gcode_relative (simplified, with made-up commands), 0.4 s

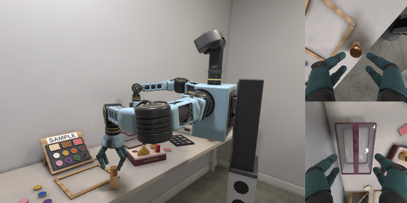R 590 -149 170, 0 0 -100, -95 32 0, 84, tips 18 -50 131, 19 50 131, -19 50 131, -19 -51 131. L 360 359 119, 2 -1 -100, -93 -37 -1, 46, tips 18 31 131, 19 -32 131, -19 -31 131, -19 32 131. Base. Camera -129 924 497, 48 -87 -15, -87 -49 3

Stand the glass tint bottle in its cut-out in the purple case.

T1 G91 G1 X0.0 Y0.0 Z0.0 A0.0 B0.0 C0.0 S84.4
T2 G91 G1 X-0.4 Y-0.3 Z-16.2 A0.0 B0.0 C0.0 S46.3
